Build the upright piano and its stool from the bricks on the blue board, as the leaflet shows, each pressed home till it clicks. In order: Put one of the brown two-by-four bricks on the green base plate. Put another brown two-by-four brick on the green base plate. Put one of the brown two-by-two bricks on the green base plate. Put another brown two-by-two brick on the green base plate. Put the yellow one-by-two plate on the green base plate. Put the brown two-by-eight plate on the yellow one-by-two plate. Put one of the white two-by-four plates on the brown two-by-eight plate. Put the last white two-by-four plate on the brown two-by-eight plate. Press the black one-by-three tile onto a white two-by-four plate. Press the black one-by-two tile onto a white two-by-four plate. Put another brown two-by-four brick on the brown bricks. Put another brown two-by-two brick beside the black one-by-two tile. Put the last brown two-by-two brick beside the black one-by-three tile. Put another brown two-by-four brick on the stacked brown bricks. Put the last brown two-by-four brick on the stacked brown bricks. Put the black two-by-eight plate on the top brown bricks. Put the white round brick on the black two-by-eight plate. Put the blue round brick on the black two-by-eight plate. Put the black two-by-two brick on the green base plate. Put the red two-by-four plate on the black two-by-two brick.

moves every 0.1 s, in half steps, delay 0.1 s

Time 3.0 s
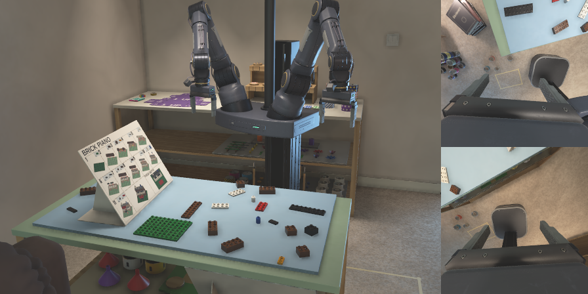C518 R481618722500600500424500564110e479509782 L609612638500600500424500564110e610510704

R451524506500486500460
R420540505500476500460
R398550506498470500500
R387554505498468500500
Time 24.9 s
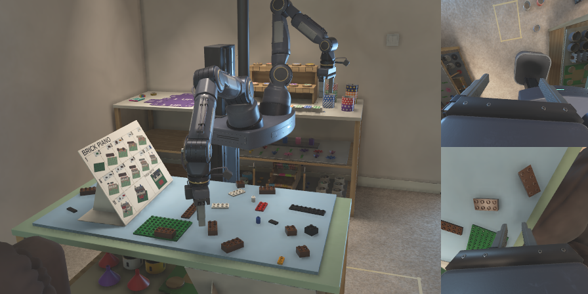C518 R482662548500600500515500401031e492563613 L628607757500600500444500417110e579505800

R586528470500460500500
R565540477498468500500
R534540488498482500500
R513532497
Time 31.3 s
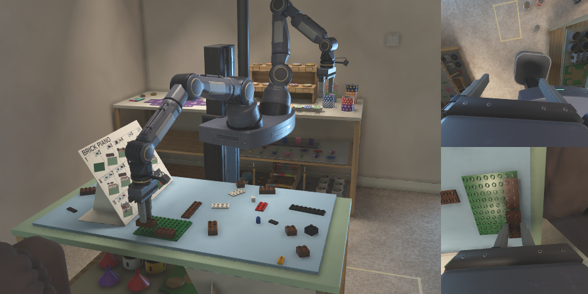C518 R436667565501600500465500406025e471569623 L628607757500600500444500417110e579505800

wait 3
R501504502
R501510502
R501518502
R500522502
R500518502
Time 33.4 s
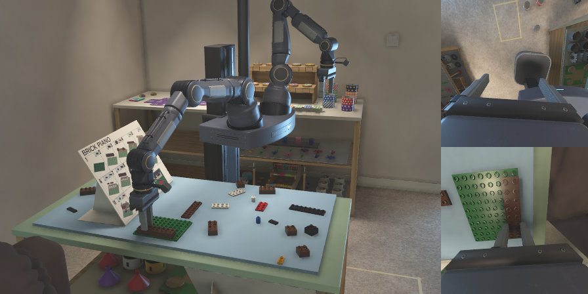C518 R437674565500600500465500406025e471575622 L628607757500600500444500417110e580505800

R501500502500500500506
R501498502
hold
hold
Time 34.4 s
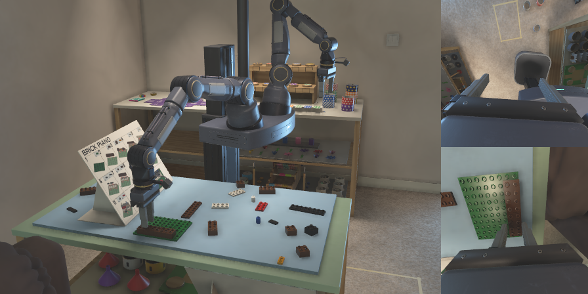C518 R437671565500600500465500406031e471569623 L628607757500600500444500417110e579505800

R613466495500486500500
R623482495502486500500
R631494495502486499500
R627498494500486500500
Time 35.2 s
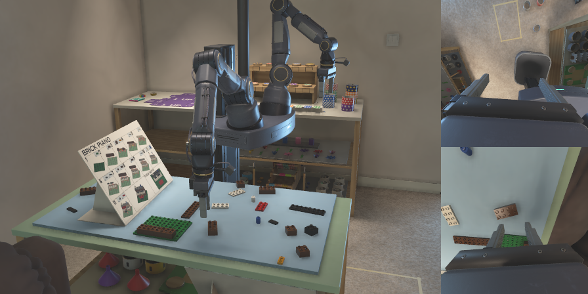C518 R488661562500600501485501401045e492549619 L628607757500600500444500417110e579505800

R627500494500486498500
R625500496499486498500
R625500496498486500500
R629502495500486500500
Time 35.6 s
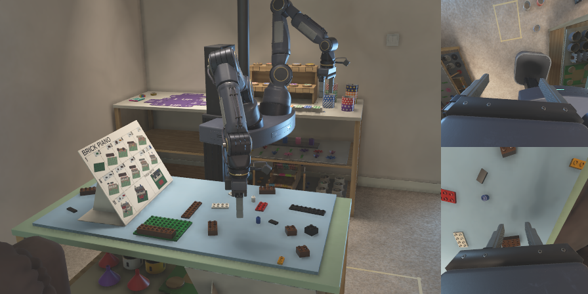C518 R516662561500600500496500400045e505548616 L628607757500600500444500417110e579505800

R623506495500486500500
R618514496500486500500
R602528496500488500500
R579538499500490500500
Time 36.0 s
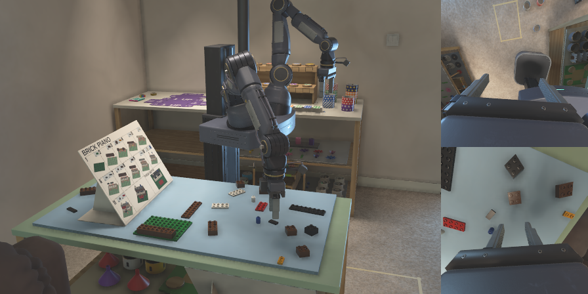C518 R543664559500600500506500400045e520552613 L628607757500600500444500417110e579505800

R543540500
R516534500
R502518500
R500506502
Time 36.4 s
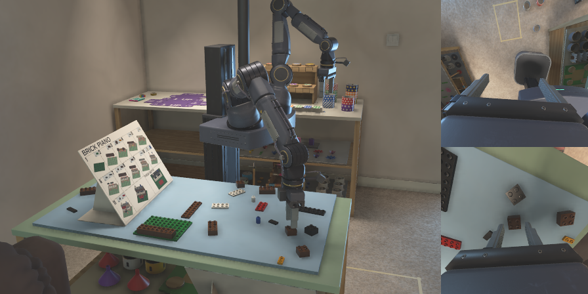C518 R555672559500600501511501401045e528561610 L628607757500600500444500417110e579505800

hold
hold
hold
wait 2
R497496503
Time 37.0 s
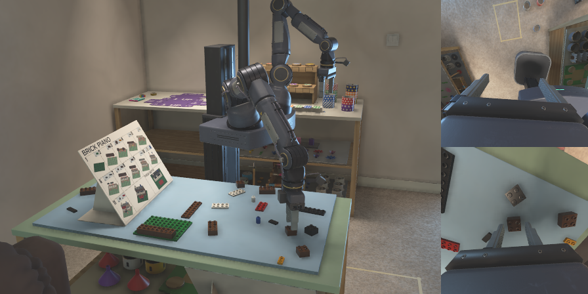C518 R555673559500600501511501401045e528561610 L628607757500600500444500417110e579505800

hold
hold
hold
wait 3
R498508501
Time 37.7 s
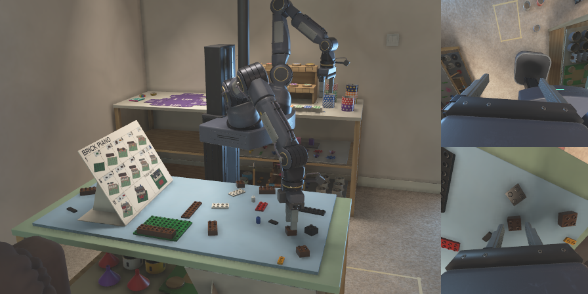C518 R554673559500600500511501401045e528561610 L628607757500600500444500417110e579505800

R498516501
R498520501
R500518502
R499512504
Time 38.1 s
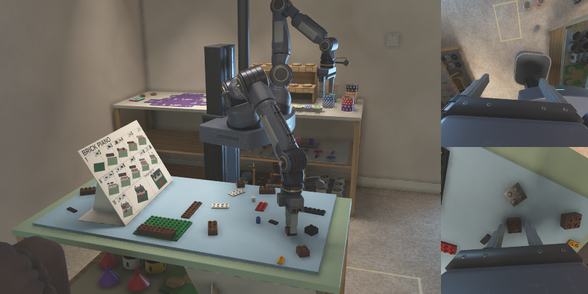C518 R554676559500600500511501401045e528563609 L628607757500600500444500417110e579505800

R500502502498500500500
hold
R500496502500500500475
hold
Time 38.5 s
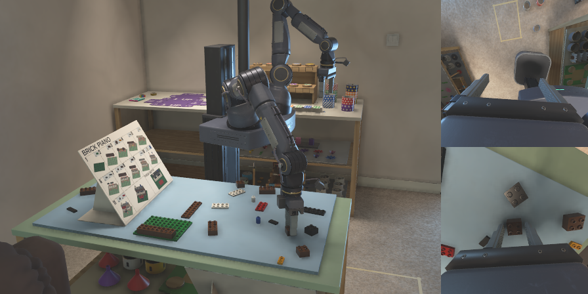C518 R554678559500600500511500401045e528564609 L628607757500600500444500417110e579505800

hold
hold
hold
hold
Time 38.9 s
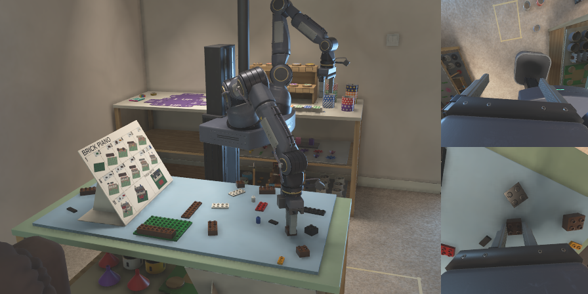C518 R554677559500600500511500401031e528564609 L628607757500600500444500417110e579505800

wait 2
R491474502500506500500
R476450504500516500500
R442442508500534500500
R408446514500550500500
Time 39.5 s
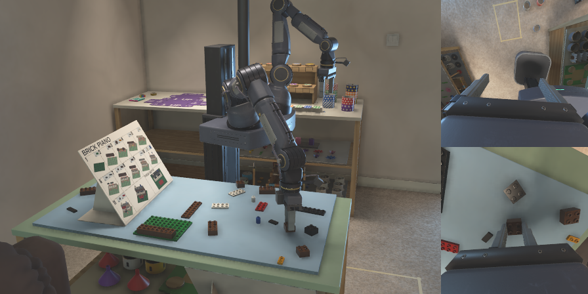C518 R552673559500600500506500400031e526560610 L628607757500600500444500417110e579505800

R387462517500558500500
R378476517500560500500
R372486518500560500500
R372488518500560500500
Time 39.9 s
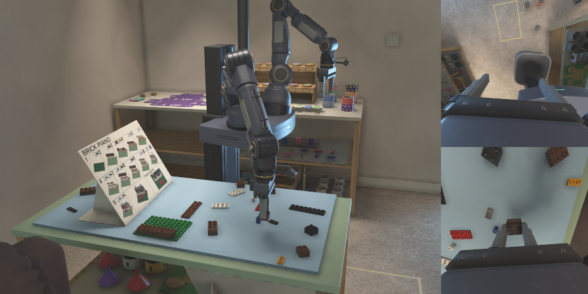C518 R533665562500600500470500404031e515549614 L628607757500600500444500417110e579505800

R370490519500562500500
R376490519500560500500
R374490518500560500500
R376490519500560500500
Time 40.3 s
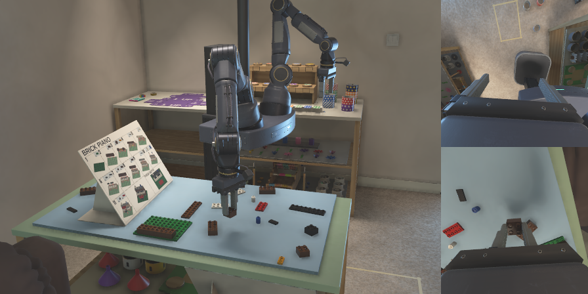C518 R501662566500600500427500432031e504545618 L628607757500600500444500417110e579505800

R374490518500560500500
R372490518500560500500
R372492520500560500500
R372492518500560502500
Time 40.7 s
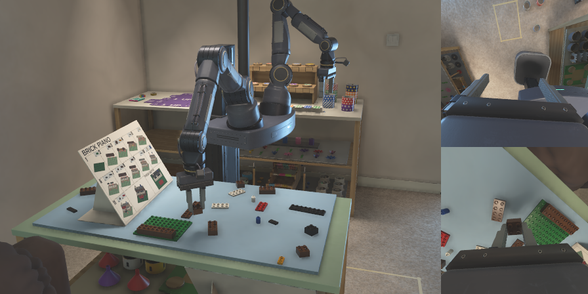C518 R478661569500600500406500466031e493546620 L628607757500600500444500417110e579505800

R376498519500560502500
R382506518500558500500
R399520516500550500500
R419532513500542500500
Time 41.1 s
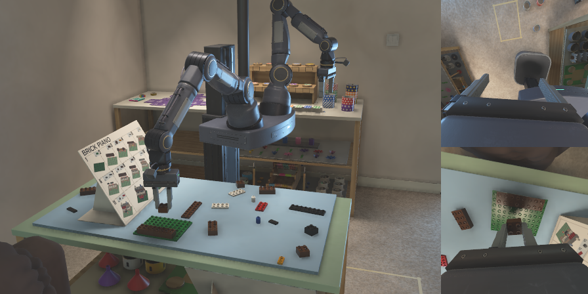C518 R447661573500600500401500516031e483552622 L628607757500600500444500417110e579505800

R455536507500524502500
R485532502
R500518500
R501506502498500500500
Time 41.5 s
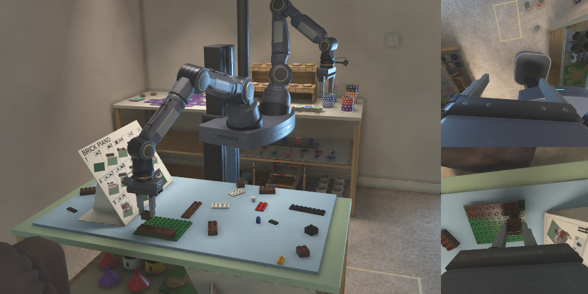C518 R436668574500600500406500535031e477562621 L628607757500600500444500417110e579505800

hold
hold
hold
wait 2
R502498500
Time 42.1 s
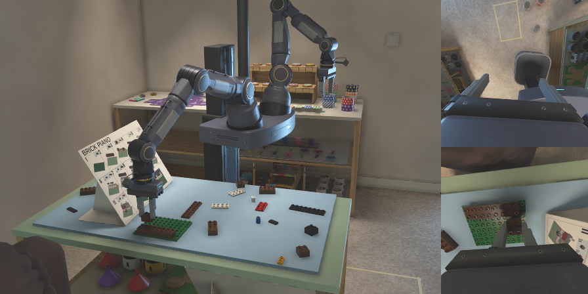C518 R436669574500600500406500535031e477562621 L628607757500600500444500417110e579505800

hold
hold
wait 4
R500504500
R500510500
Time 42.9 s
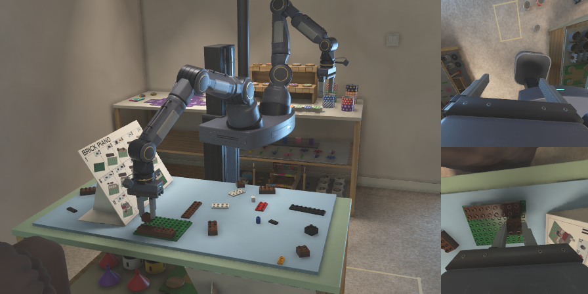C518 R436669574500600500406500535031e477562621 L628607757500600500444500417110e579505800

R500518500
R500522502
R501518502500500500500
R502510500
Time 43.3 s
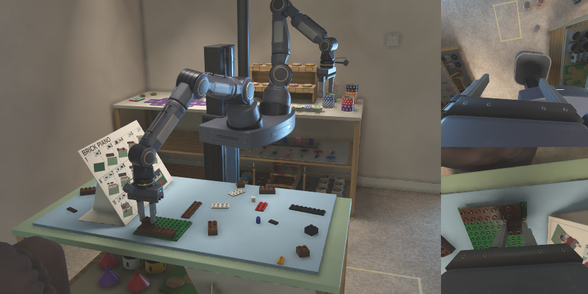C518 R436674574500600500406500535031e477565620 L628607757500600500444500417110e579505800

R500506500
R498504500
R498502500
hold
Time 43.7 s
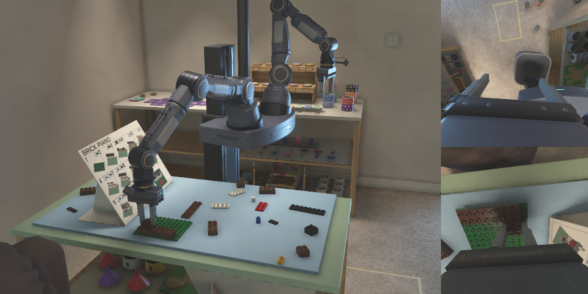C518 R436675574500600500406500535031e476567620 L628607757500600500444500417110e579505800

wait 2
R501506502
R501512502
R501516502
R501518502
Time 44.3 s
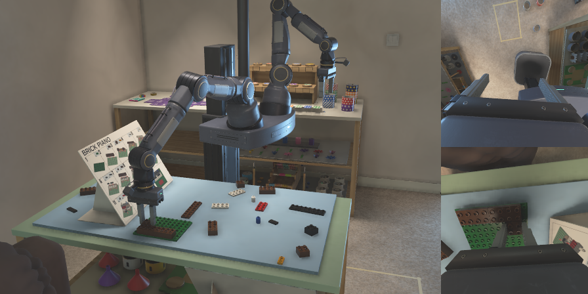C518 R436676574500600500406500535031e476568620 L628607757500600500444500417110e579505800

hold
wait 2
R501506502500500500510
R502500500500500500507
R502498500
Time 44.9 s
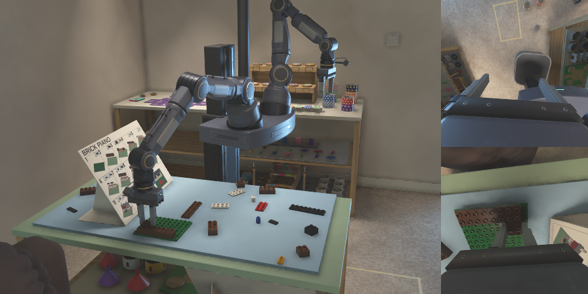C518 R436676574500600500406500535031e476568620 L628607757500600500444500417110e579505800

hold
hold
hold
hold
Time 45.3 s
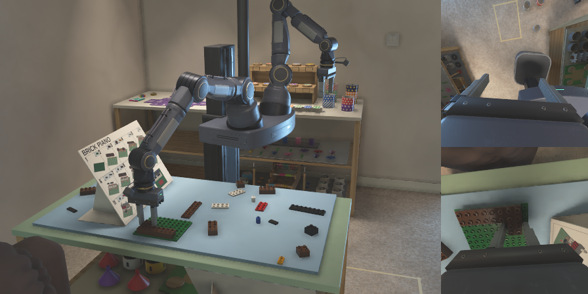C518 R436676574500600500406500535038e476568620 L628607757500600500444500417110e579505800

hold
R500498502
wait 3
R502472500
R509446498500496500500
R539438485500486500500
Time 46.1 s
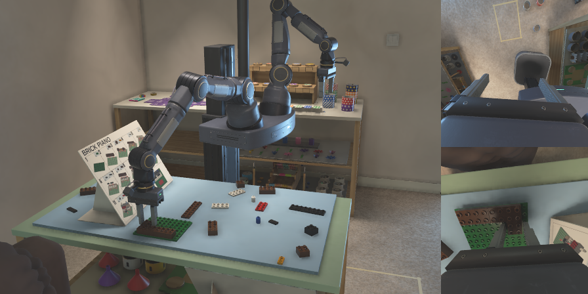C518 R436676574500600500406500535038e477567620 L628607757500600500444500417110e579505800

R575452473500476500507
R602474461500470500500
R612494456500470500500
R603508459500472500500
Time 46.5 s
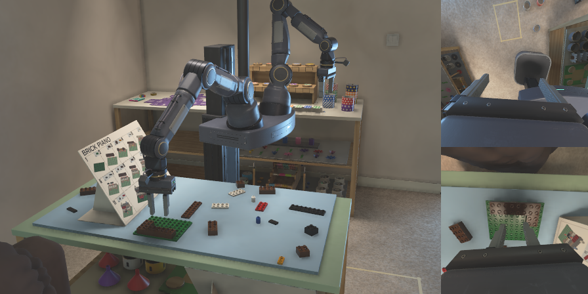C518 R447664569500600500403500523038e485557619 L628607757500600500444500417110e579505800

R589510464500476500500
R565510477500482500500
R543506486500488500500
R520502495500494500500
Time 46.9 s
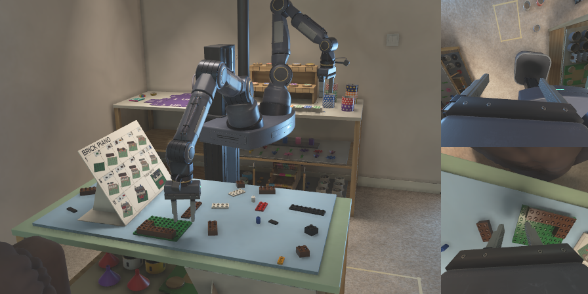C518 R468666560500600500400500503045e494557615 L628607757500600500444500417110e579505800

hold
hold
hold
hold
hold
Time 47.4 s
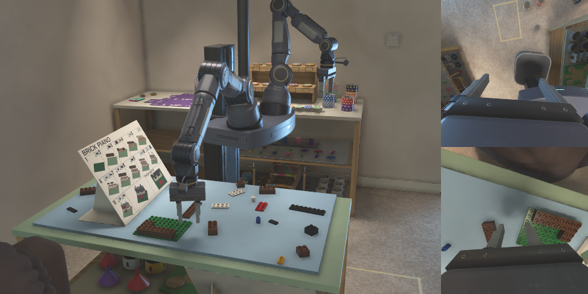C518 R472667559500600500400500499045e495558614 L628607757500600500444500417110e579505800

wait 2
R499498504 B503500501
B514502505
B528504509
B541506514
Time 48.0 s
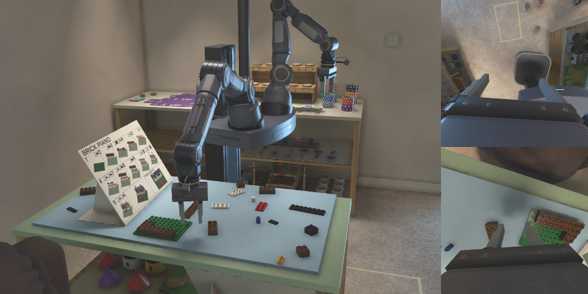C518 R476667557500600500400500498045e498557613 L630606756500600500444500417110e581505799

R507498498 B551508517
B557508519
B558508519
B557508519
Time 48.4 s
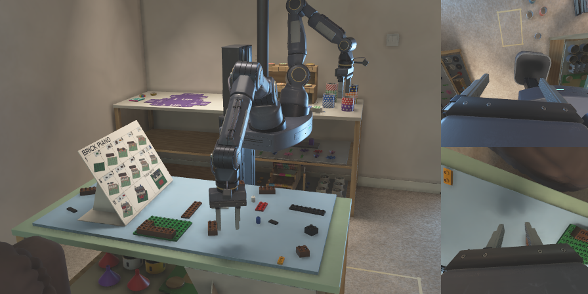C518 R507667544500600500400500493045e523557603 L651607751500600500449500414110e597505792

B550508516
B541506514
B529504510
B514502505
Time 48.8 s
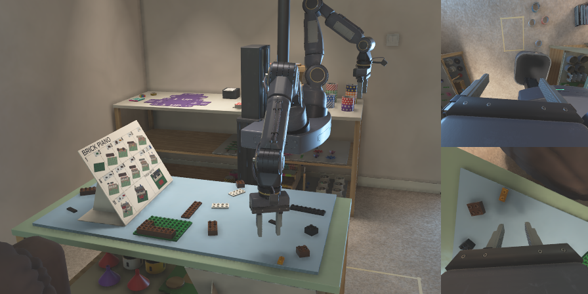C518 R536667534499600500401499488045e550557593 L670607748500600500453500412110e614505786

R495498503500500498500
hold
hold
hold
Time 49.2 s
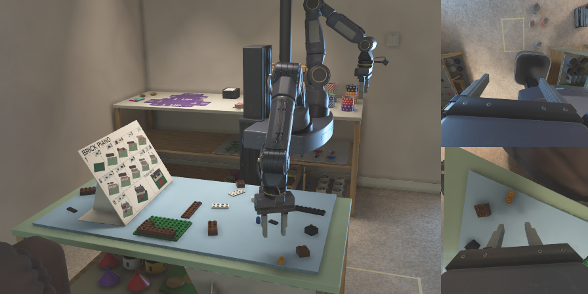C518 R537667534500600500401500488045e554558591 L670607748500600500453500412110e617505785

hold
hold
hold
R517496498500498500500
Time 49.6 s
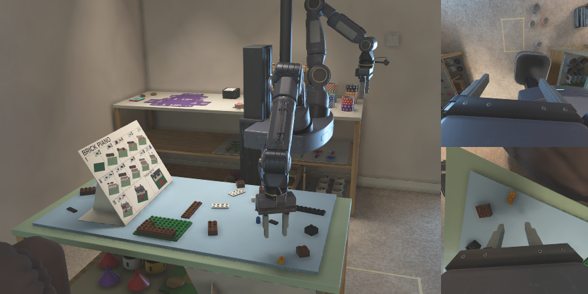C518 R538667533500600500401500488045e554558591 L671607747500600500453500412110e617505785

R539496491500496500500
R564498485500494500500
R579502480500494500500
R572510483500494500500
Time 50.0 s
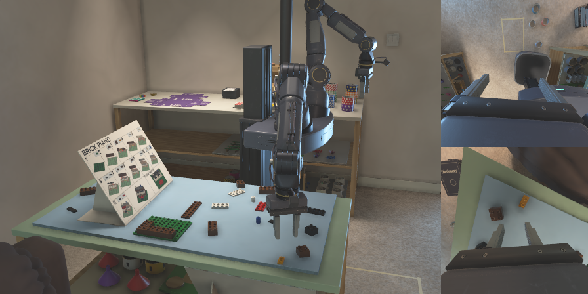C518 R548667531500600501401500485045e558558590 L671607748500600500453500412110e617505785

R557520487500494500500
R531524493
R513524499
R501512502
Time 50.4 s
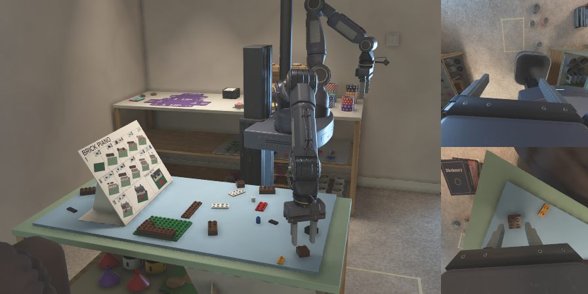C518 R558671528500600501402500482045e565563588 L671607747500600500453500412110e617505785

R500502502
R500496502498500500500
hold
hold
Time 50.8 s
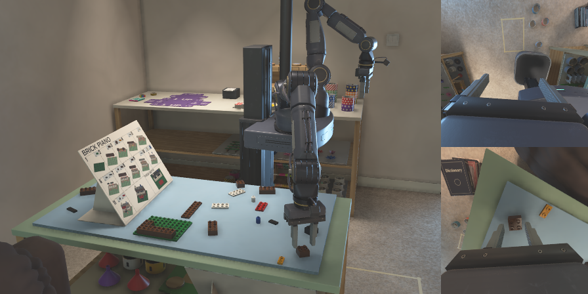C518 R558673528500600500402500482045e565564588 L671607747500600500453500412110e617505785

R500498502
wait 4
R498506501
R496516501
R495520503
